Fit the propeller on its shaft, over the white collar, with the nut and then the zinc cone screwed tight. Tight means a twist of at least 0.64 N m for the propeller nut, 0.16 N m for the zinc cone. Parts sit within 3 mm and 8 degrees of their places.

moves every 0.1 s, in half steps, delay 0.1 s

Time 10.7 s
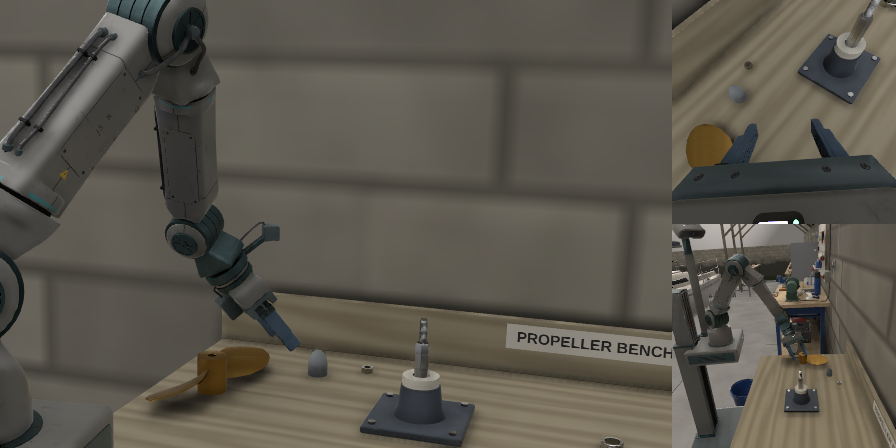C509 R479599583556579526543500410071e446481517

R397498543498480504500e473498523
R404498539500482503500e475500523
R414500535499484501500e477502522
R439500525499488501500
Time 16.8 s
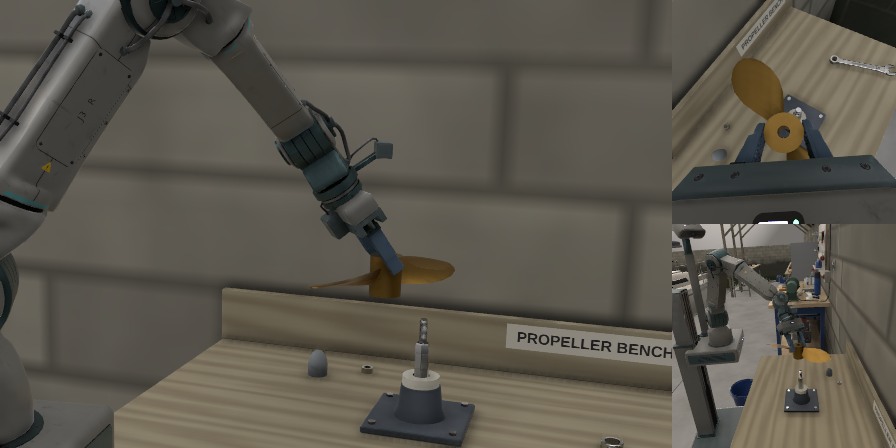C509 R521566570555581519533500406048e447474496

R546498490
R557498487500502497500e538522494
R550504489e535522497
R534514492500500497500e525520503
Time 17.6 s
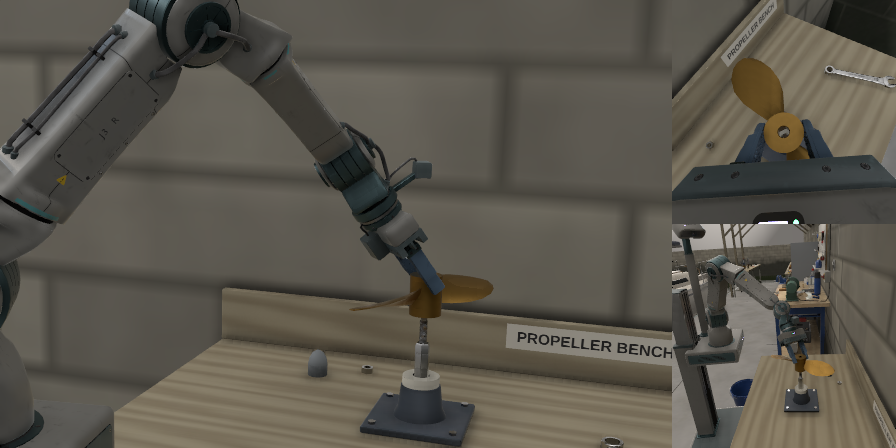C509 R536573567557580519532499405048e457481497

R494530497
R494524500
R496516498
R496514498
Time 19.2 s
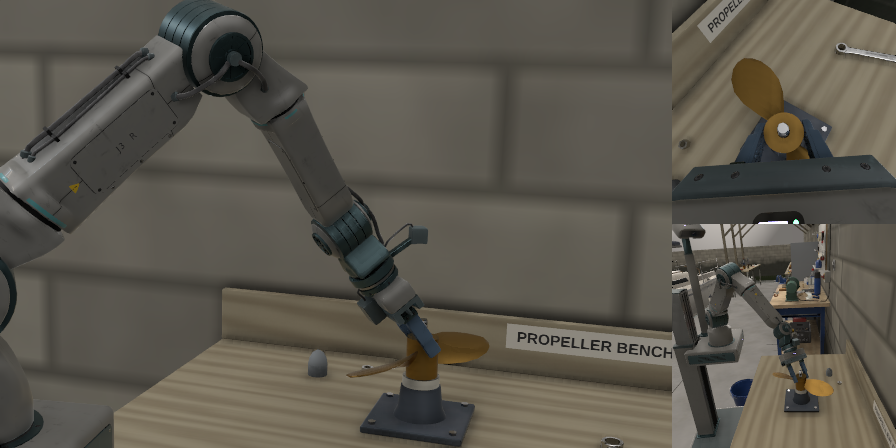C509 R536596567557580520533500406056e463489507

hold
hold
hold
hold
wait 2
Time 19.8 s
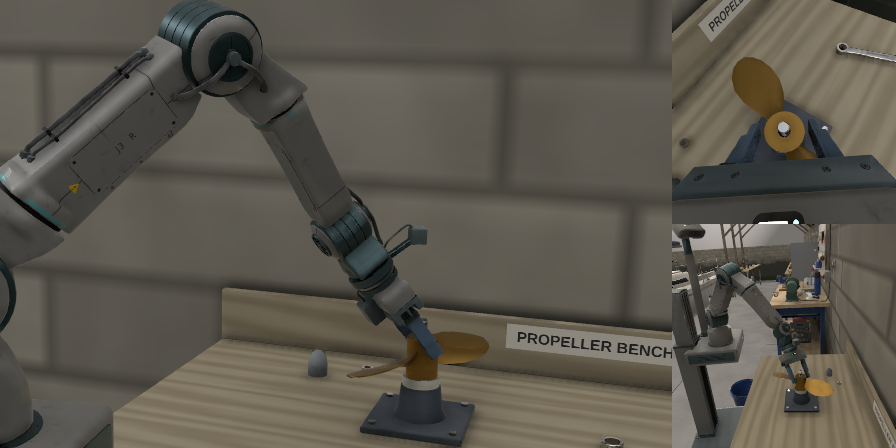C509 R536596567557580520533499406064e463489507

R501502501
hold
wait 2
R494478497
R489454497
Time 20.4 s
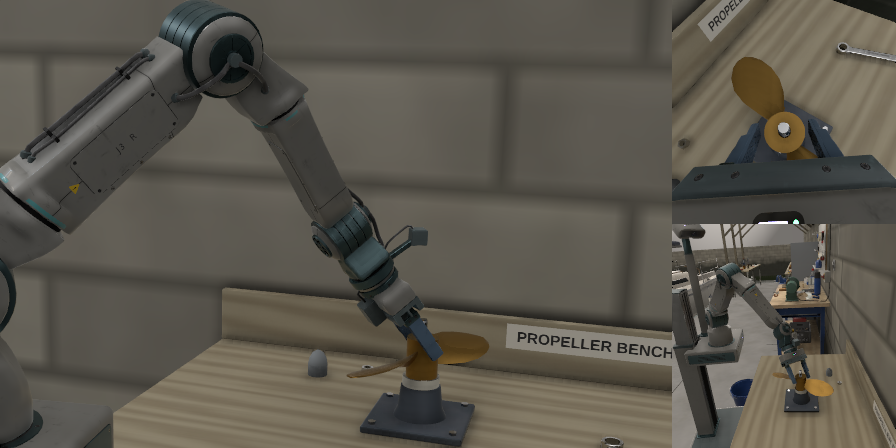C509 R536596568557580519533499406064e463490507

R480428502499502501500
R474420516498502504495e477470470
R472434546496500510500
R473460573495500515496
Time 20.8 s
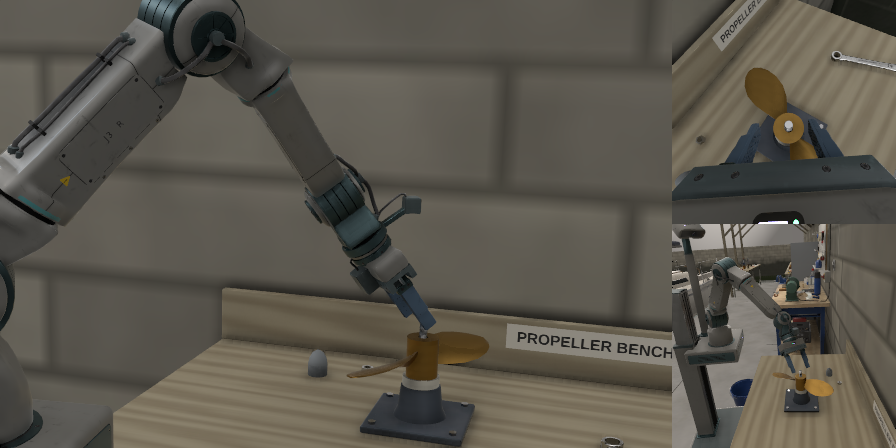C509 R532583569556581519532499405059e458483502

R474490591495500518500
R475512596494500517496
R475524596494500517500
R475532596495500518495
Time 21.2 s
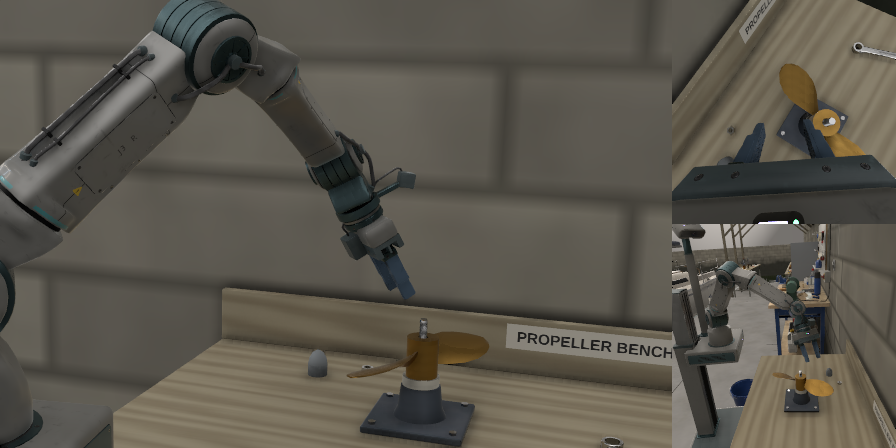C509 R526579587546587515533499406051e463490508

R476536591495500518500
R478540590494500517496
R476542589495500515500
R477546586495500515500
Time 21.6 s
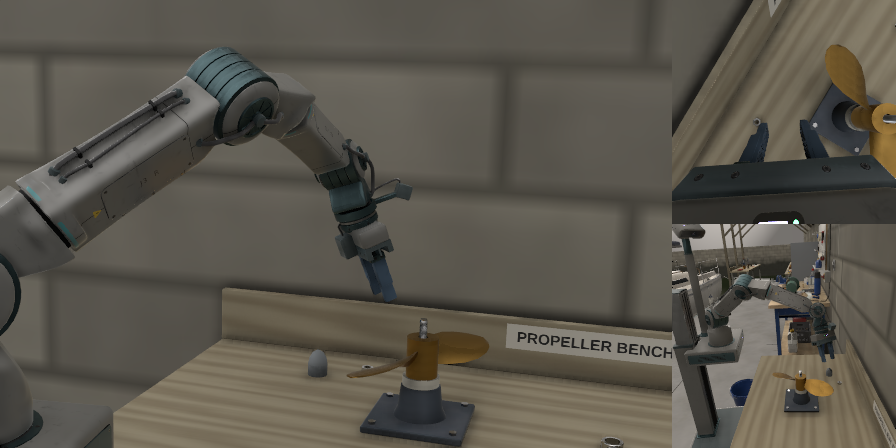C509 R521586607534594511533499406042e467506524

R483556566497500511500
R489570544498500507500
R497574520
R500574506e511544509
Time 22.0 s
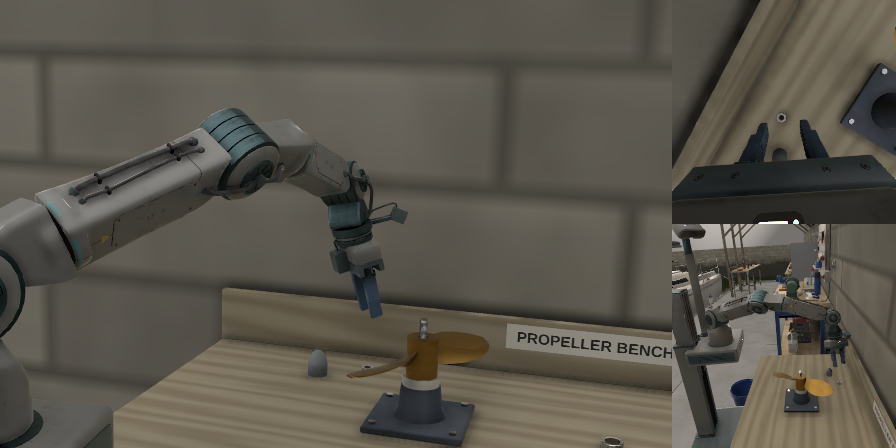C509 R517599622525597508533500406042e466525539

R501562499
R501544499
R500520500
hold
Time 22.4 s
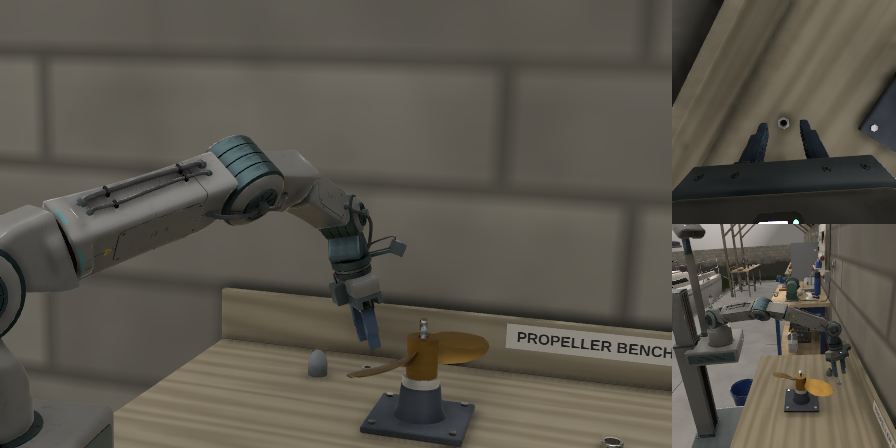C509 R517612623525597509533500406042e468532541

R500500500
hold
R500502500500502500500
R504514502500504500500
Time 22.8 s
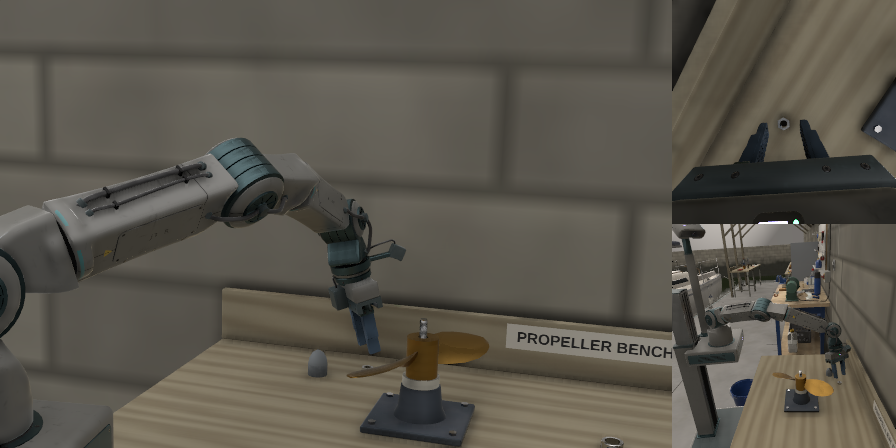C509 R517613623525596509533500406042e468532541

R507530504500506500500
R507540504500508500500
R506540503500506500500
R503532500500504500500
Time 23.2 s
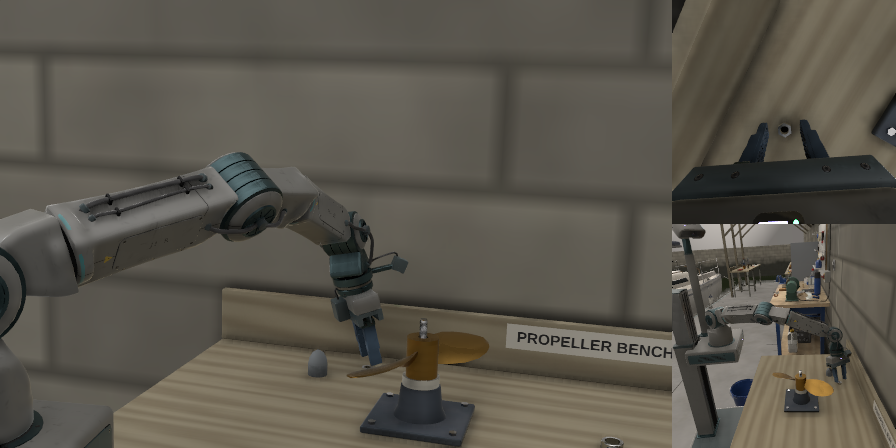C509 R519620624525597507528500404042e467537543

R501522499
R500510500
hold
R500500500
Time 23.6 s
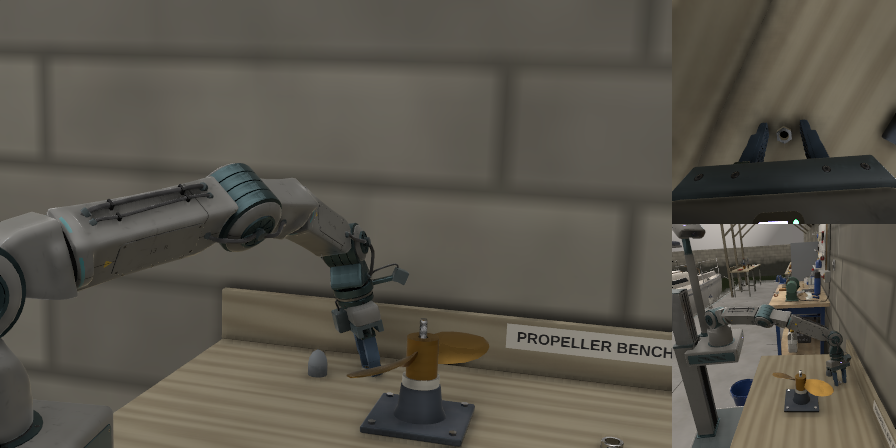C509 R519624624525597507527500404042e467541544

hold
R500500500500500500460
R500500500500500500460
R500500500500500500467
hold
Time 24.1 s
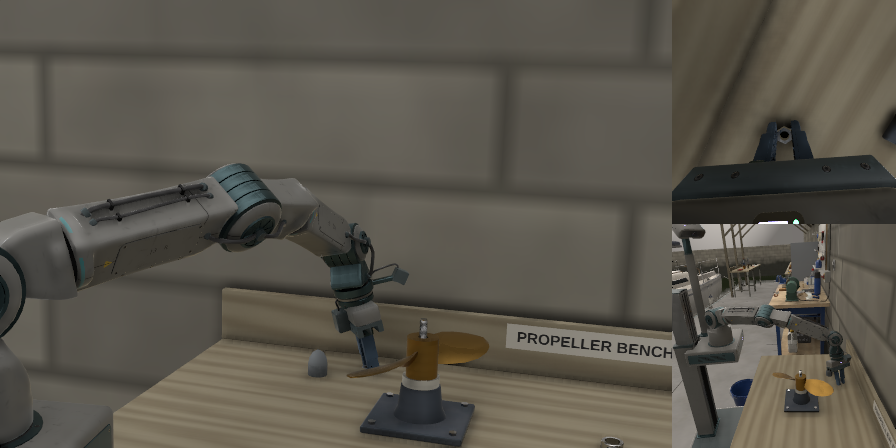C509 R519624624525597507527500404018e467541544

R500496500
R500478500500504500500
R499452499500510500500
R500424494500516500500
R503406486500522500500
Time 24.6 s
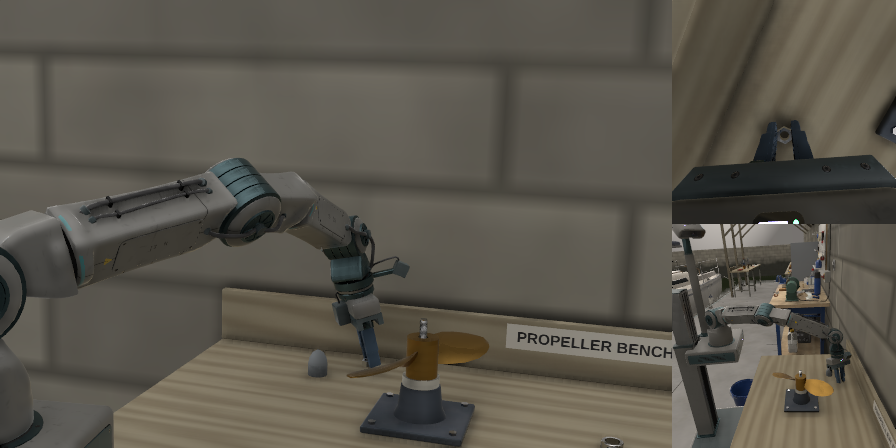C509 R519619623525597506524500403018e467538544

R511404468500524500500
R517410448499526501500
R523426428499526501500
R526442417500524500500e520432437
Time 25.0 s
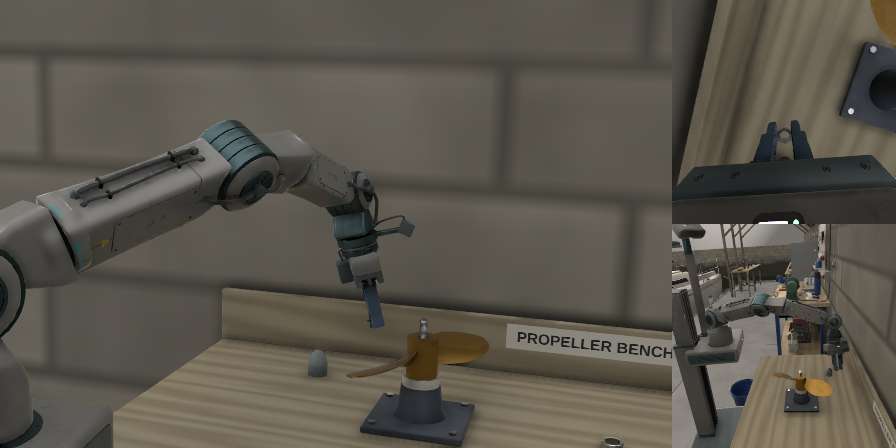C509 R521599617526597502507500400018e466525539

R529454409500522500500
R529460403500522500500
R529464403499522501500
R529464403499522501500
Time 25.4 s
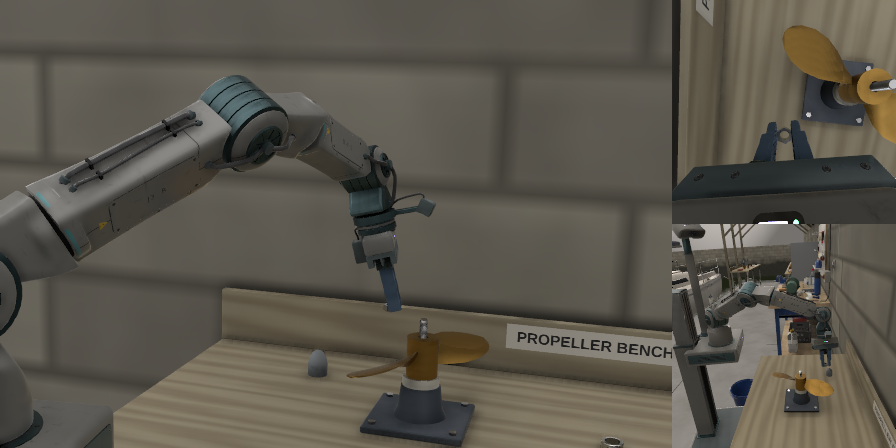C509 R527588597526597498489500401018e470510525

R529464403500522500500
R529464406500522500500
R525472419500518500500
R520484437499514501500
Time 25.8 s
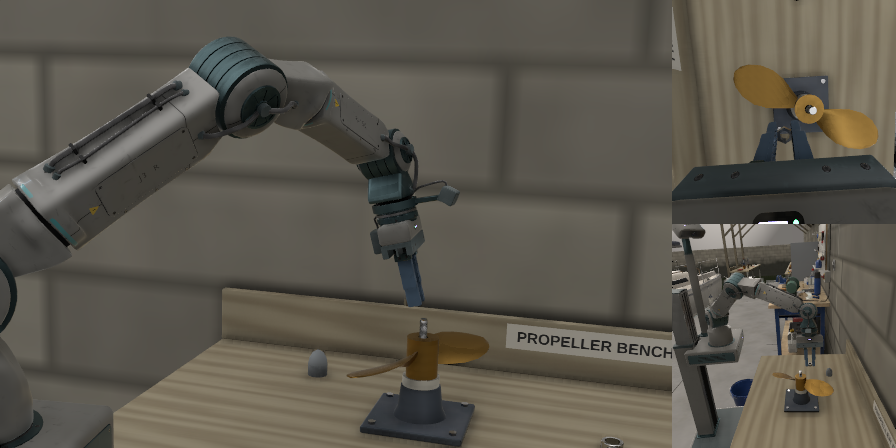C509 R533581576525597493472501404018e470500512

R511500459499510501500
R506510478500506500500
R503512492
R501504499
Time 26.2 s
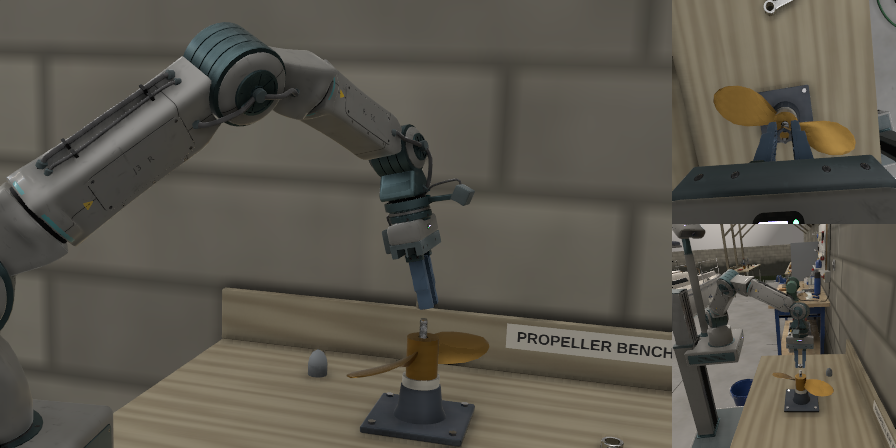C509 R536580566524597491465500406018e470497507

hold
hold
hold
R501508501
R501514501
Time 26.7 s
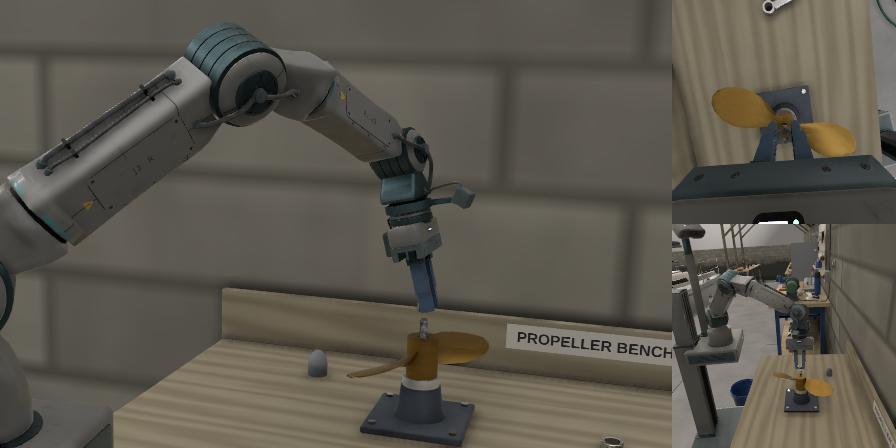C509 R537580566524597491465500406018e470497507

R501514501
R500512500
R499514501
R499518501
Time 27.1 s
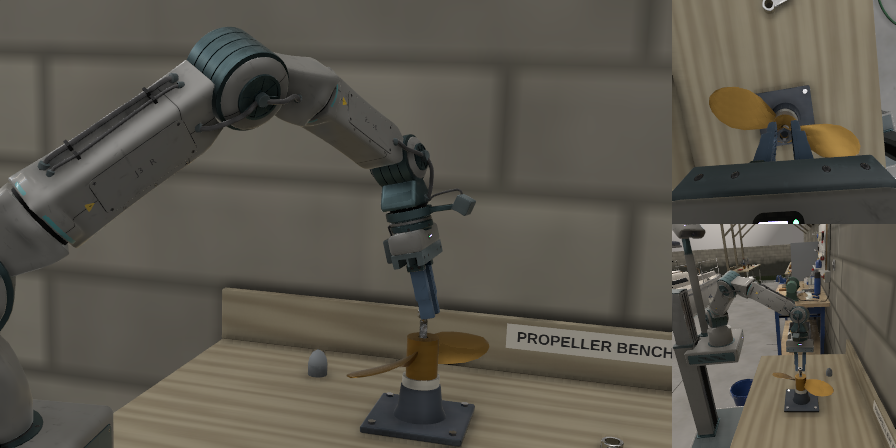C509 R537583566524597491465500406018e471498507

R500522500e510512499
R500522500
R500518500
R500512500
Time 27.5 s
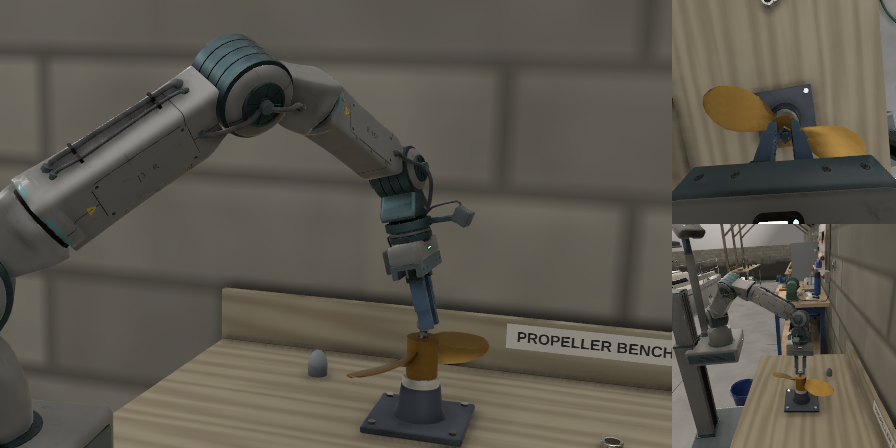C509 R537588566524597491465500406018e472500507

R500506500
hold
hold
R500502500500500500517
hold
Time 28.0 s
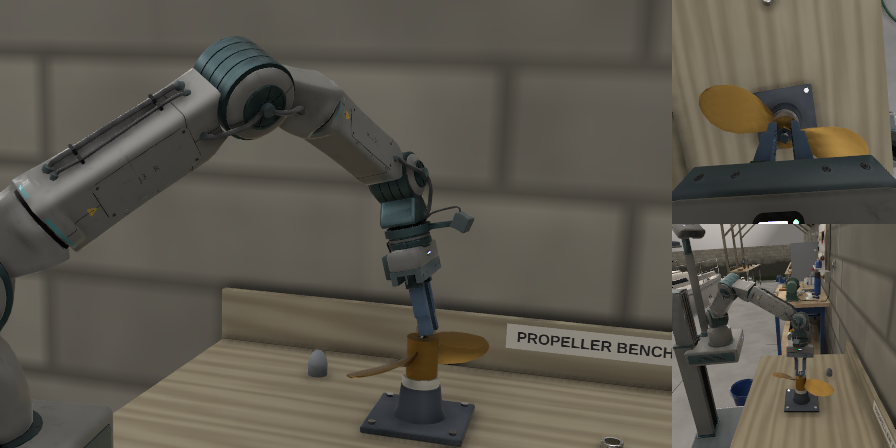C509 R537589566524597491465500406018e473501508

hold
hold
R501498501500488503500
R503496503503466509500
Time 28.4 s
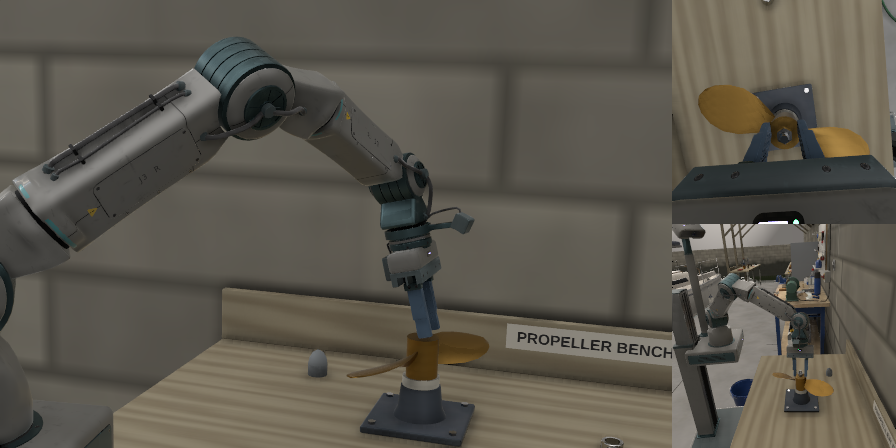C509 R537590566524597491465500406035e473501508

R500496503502442514500
R497498503502420520500
R493500504499410523500
R491500503495410524500
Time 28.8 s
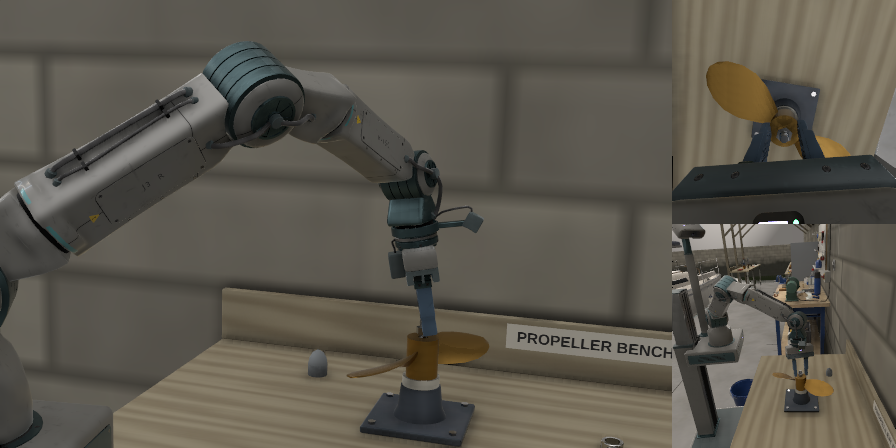C509 R536589567516599500505499400035e477503501

R490500498494420520500
R493500498494442514500e518532496
R497498497496466507500
R499500499497486503500
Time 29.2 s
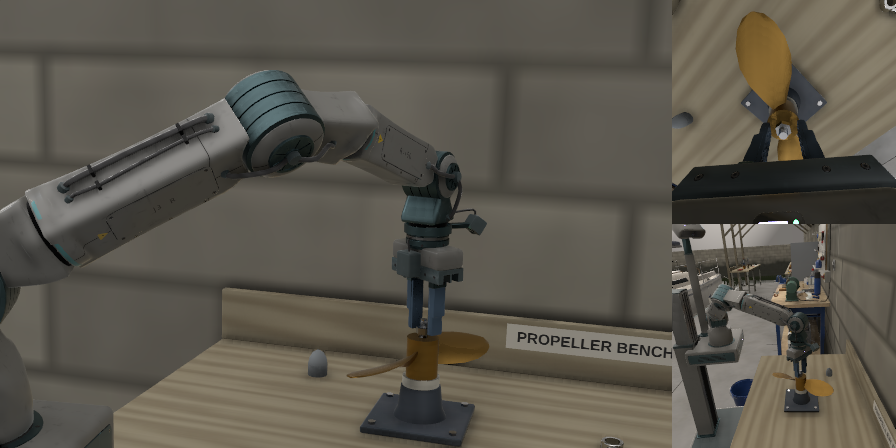C509 R535589567501600501558500419035e482511499

hold
R497500500500500500500
hold
hold
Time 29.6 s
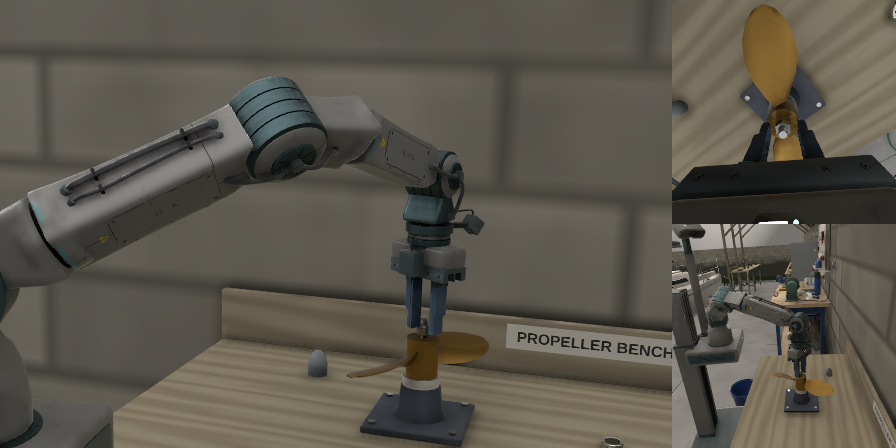C509 R535589567500600500563500423035e483512499

R499502501
R500506503
hold
R500502500
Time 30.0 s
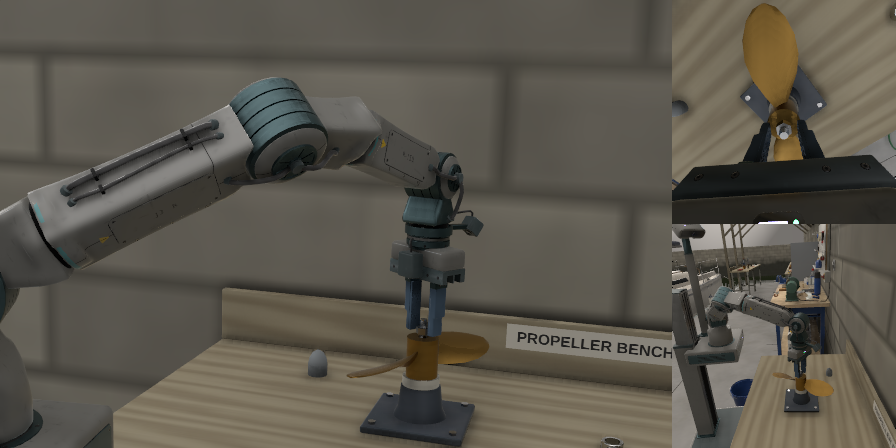C509 R534589568500600500563500423035e483512499

hold
hold
R500500500500500500465
hold
hold
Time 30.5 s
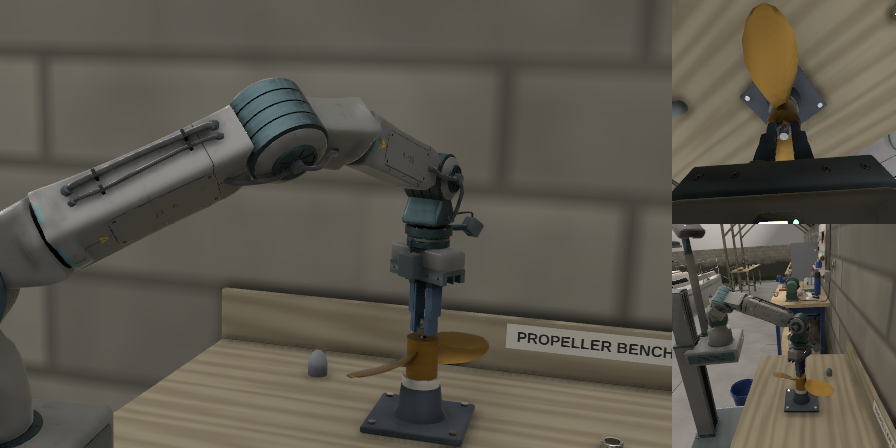C509 R534590567500600500563500423018e483512499

hold
R500500500500508500500
R500502500500546500500
R500502500500588500500
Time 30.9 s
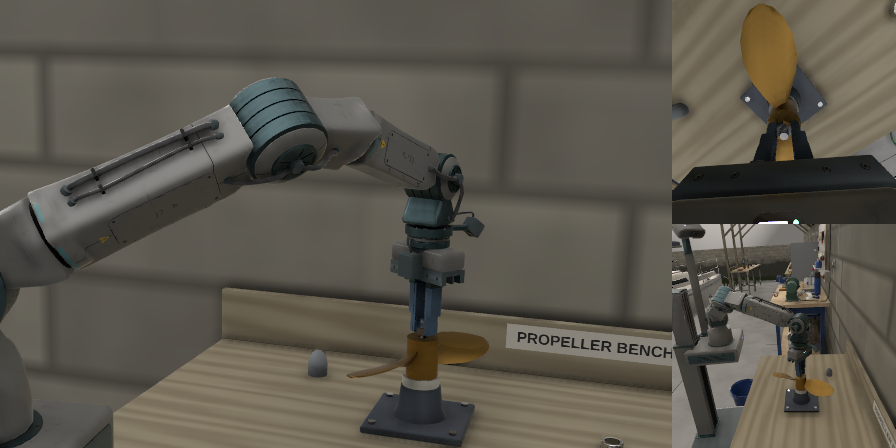C509 R534590567500600500558500419018e483512499

R500502500500608500500
R499502501499610499500
R499502501499610499500
R499502501500610500500e490490515
